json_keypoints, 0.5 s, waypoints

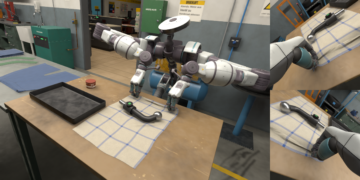R 646 0 21, -1 0 -100, 100 -7 -1, 0, tips 20 45 154, 29 62 155, 6 61 154. L 649 252 20, 0 -1 -100, -100 6 0, 0, tips 23 -53 153, 30 -73 154, 6 -61 154. Base. Camera 1481 464 515, -78 -45 -43, -53 85 7
{"right": {"points": [647.6, -0.3, 140.9, 636.5, 0.9, 21.0, 656.5, -0.5, 20.8], "thumb": [20.3, 45.0, 154.0], "index": [29.4, 62.2, 154.8], "middle": [6.4, 60.7, 154.2]}, "left": {"points": [649.5, 252.7, 140.3, 639.4, 252.3, 20.3, 659.4, 251.1, 20.3], "thumb": [22.9, -52.8, 152.5], "index": [29.7, -72.9, 154.0], "middle": [5.7, -60.9, 154.3]}, "base": [0.0, 0.0, 0.000]}

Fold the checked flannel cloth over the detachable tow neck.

{"right": {"points": [662.3, 1.4, 164.7, 652.2, 1.4, 44.7, 672.2, 0.2, 44.7], "thumb": [22.4, 58.5, 150.3], "index": [29.3, 54.3, 151.9], "middle": [6.1, 58.5, 152.9]}, "left": {"points": [664.3, 251.3, 165.3, 654.0, 250.8, 45.3, 674.0, 249.6, 45.3], "thumb": [22.3, -59.4, 150.3], "index": [29.7, -70.4, 153.3], "middle": [6.1, -58.0, 153.3]}, "base": [-0.1, 0.0, 0.000]}
